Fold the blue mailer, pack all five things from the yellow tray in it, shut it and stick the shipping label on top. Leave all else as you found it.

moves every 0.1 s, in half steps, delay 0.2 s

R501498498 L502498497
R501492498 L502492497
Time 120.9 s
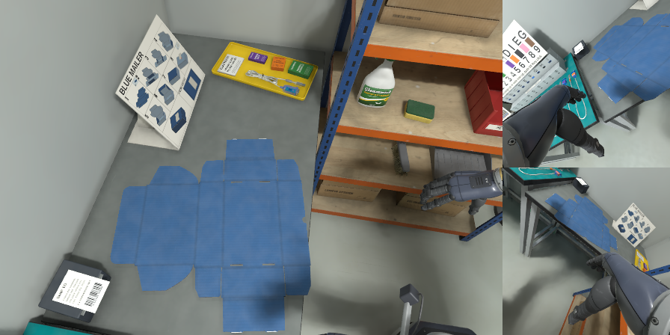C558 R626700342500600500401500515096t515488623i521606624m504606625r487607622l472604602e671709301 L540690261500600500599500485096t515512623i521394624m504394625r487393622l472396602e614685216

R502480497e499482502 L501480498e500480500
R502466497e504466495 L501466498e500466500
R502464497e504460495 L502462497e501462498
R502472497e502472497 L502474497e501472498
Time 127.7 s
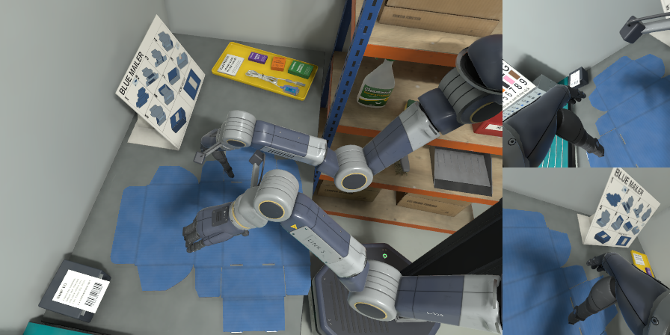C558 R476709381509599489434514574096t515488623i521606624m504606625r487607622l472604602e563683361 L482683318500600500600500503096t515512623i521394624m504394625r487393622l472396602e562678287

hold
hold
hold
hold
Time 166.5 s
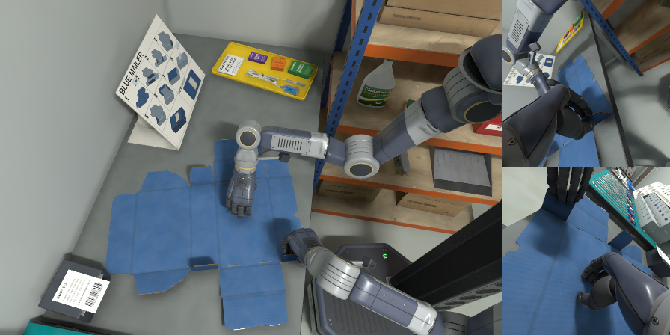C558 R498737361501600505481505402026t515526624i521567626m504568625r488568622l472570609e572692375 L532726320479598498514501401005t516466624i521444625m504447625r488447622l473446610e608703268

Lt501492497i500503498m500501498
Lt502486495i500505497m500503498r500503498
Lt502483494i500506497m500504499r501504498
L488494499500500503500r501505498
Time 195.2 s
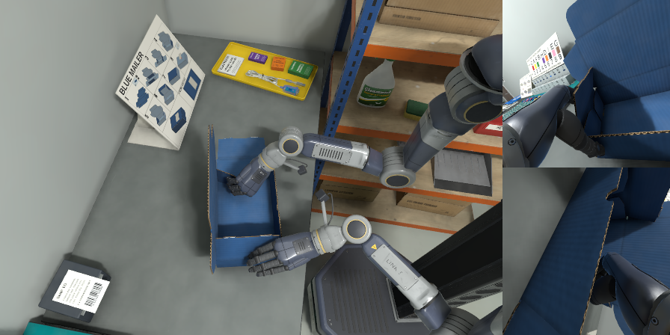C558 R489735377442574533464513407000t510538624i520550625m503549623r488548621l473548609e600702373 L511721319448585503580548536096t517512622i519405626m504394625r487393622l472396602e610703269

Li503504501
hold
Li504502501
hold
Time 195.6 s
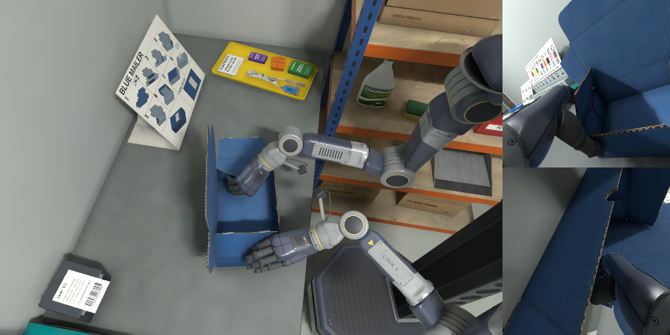C558 R489735377442575532465512407000t510538624i520550625m503549623r488548621l473548609e599702374 L510721320449586498581549532096t516511622i519405627m504394625r487393622l472396602e608703270

Li504501500
Li504500500
Li504499499
Li503499500
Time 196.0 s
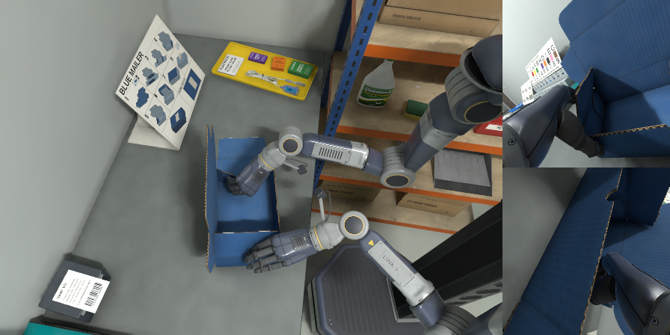C558 R489735377442575532465512407000t510538624i520550625m503549623r488548621l473548609e599702374 L510721320449586498581549532096t516511622i520405627m504394625r487393622l472396602e608703270

hold
Li503501501
Li503500500
hold
Li503499499
hold
Li503499500
hold
Li502502501
Li502504501
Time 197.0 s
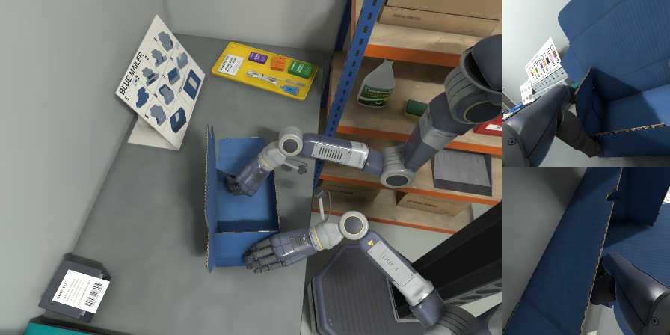C558 R489735377442575532465512407000t510538624i520550625m503549623r488548621l473548609e599702374 L510721320450586498582548532096t516511622i521401626m504394625r487393622l472396602e608703270

Li502503501
Li502503501
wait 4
Li502502500
hold
Li501502500
Li501503501
Li501505502
hold
Li502503500
Li502502500
Li502501500
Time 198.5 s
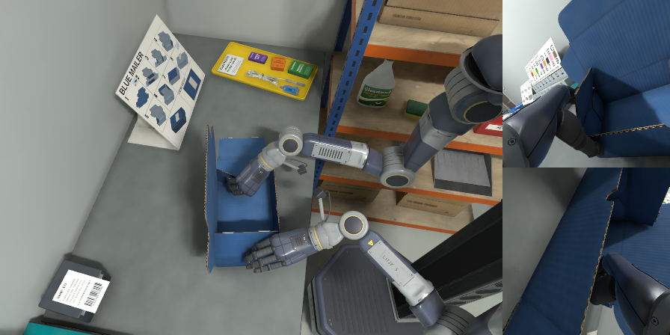C558 R489735377442575532465512407000t510538624i520550625m503549623r488548621l473548609e599702374 L510721320449586498582549532096t516511622i521402627m504394625r487393622l472396602e608703270

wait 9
Li502503501
hold
hold
hold
Li502502500
hold
hold
Li502503501
Li502504501
hold
hold
Li502504501
hold
hold
hold
hold
hold
hold
Li502505501
hold
hold
hold
hold
Li502505501
hold
Li502506501
hold
hold
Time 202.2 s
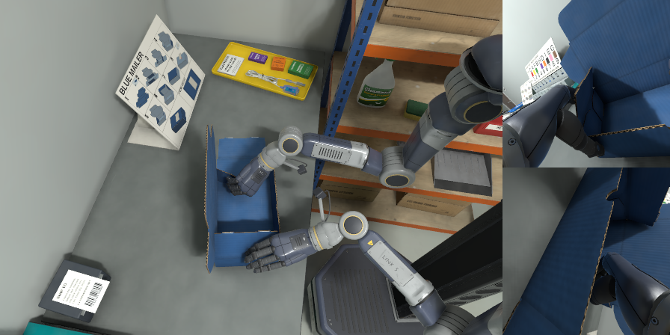C558 R489735377442575532465512407000t510538624i520550625m503549623r488548621l473548609e599702374 L510721320450586498582548532096t516512622i521403626m504394625r487393622l472396602e608703270

hold
hold
hold
Li501506501
hold
hold
hold
hold
hold
hold
hold
hold
hold
hold
hold
hold
hold
hold
hold
Li502506501
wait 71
Li501506501
hold
hold
hold
hold
hold
hold
hold
hold
hold
hold
hold
hold
hold
hold
hold
hold
hold
hold
hold
hold
hold
Li502506501
hold
hold
hold
hold
hold
hold
hold
hold
hold
L488504509483506490500
L481504516466512479500
L478508519465512474500e458492536
L481514516472508474500i504505502
L485518514478502473500
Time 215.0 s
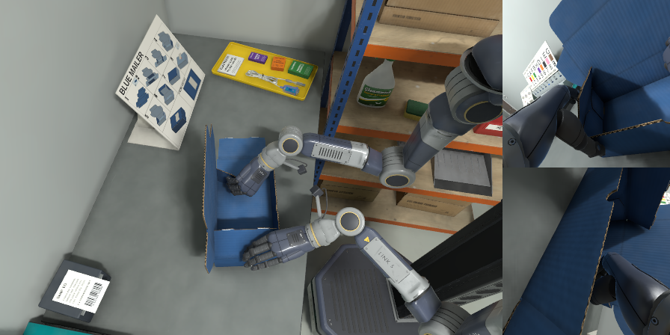C558 R489735377442575532465513407000t510538624i520550625m503549623r488548621l473548609e599702374 L509721321455589489586546523096t518512622i519404626m504394625r487393622l472396602e604702272

L484522508482496474500
L485524504485496476500t501497500
L486526499490496477500i506503500
L487526498i506502500
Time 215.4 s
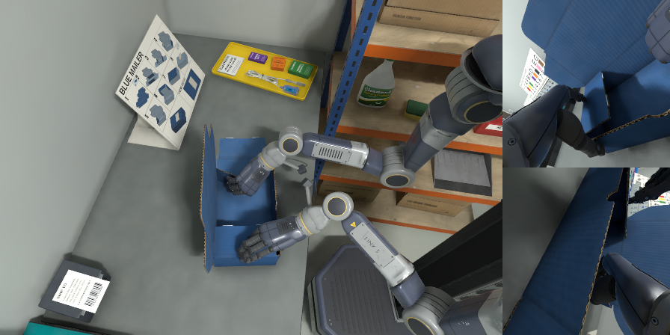C558 R489735377442575532465512407000t509538624i520550625m503549623r488548621l473548609e599702374 L507722322469591474592535515096t516511622i518405627m504394625r487393622l472396602e596699280

Li506503501
hold
L494520495500498490500
Lt504498501m501501500
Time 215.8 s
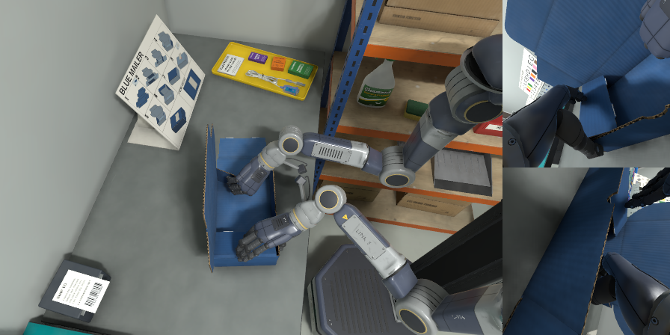C558 R489735377442575532465512407000t509538624i520550625m503549623r488548621l473548609e599702374 L506723323475592469594531515096t515511622i521402626m503393625r487393622l472396602e592698282

hold
Lt504497501
Li502504501m502502501
Li501504501
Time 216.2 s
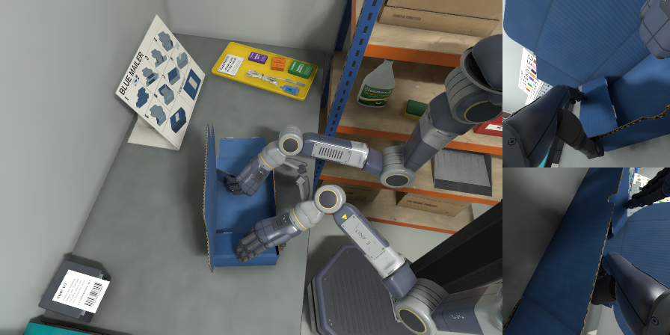C558 R489735377442575532465512407000t509538624i520550625m503549623r488548621l473548609e599702374 L506723323476592469594530515096t516512622i523402626m503393625r487393622l472396602e592698283

hold
Li500504500
Li500503500m503503501
hold
Li499506502m503503502
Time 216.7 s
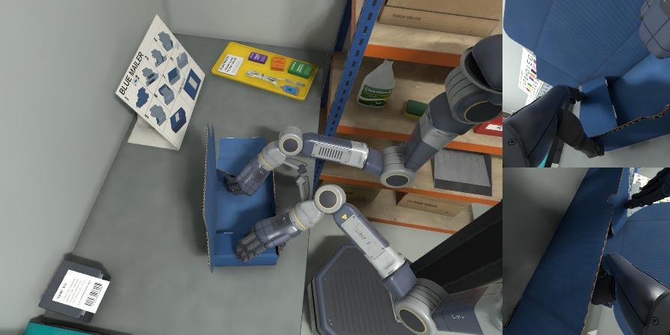C558 R489735377442575532465512407000t509538624i520550625m503549623r488548621l473548609e599702374 L506723323476592469594530515096t516511622i523402626m503392625r487393622l472396602e592698283

Li499507502m503504502
Li499505501
Lm504504501
hold
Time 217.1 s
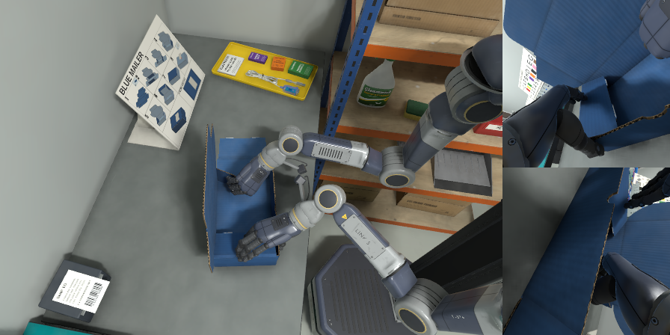C558 R489735377442575532465512407000t509538624i520550625m503549623r488548621l473548609e599702374 L506723323476592469594530515096t516511622i522402626m503393625r487393622l472396602e592698283

Li499504501
Lm505504501
Li498504501
hold
hold
Lm506505501
hold
Li498503500
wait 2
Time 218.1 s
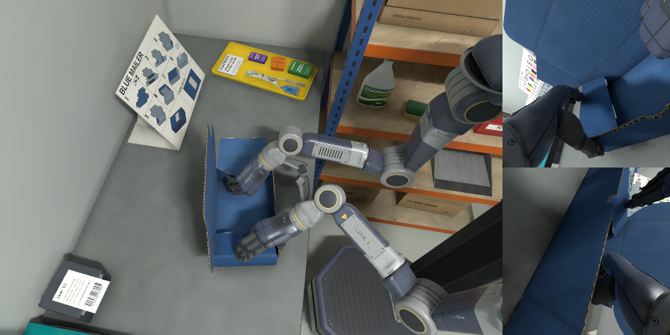C558 R489735377442575532465512407000t509538624i520550625m503549623r488548621l473548609e599702374 L506723323476592469594530515096t516511622i521402626m503393625r487393622l472396602e592698283

Lm507506501
Li498504501
hold
Li498505501
Li498506501
hold
Li498507501
